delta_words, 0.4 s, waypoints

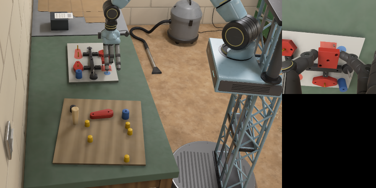R -79 1084 1720, 0 100 0, 22 0 -98, 50, tips 0 -38 176, 30 116 165, 0 35 178, -30 108 169. Base. Camera 2031, 5 61 79, 100 -9 0

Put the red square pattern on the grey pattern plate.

R down 3 away 3 tipaway 1 close 15t500504499i500501500m500494499r500500500 B500500500
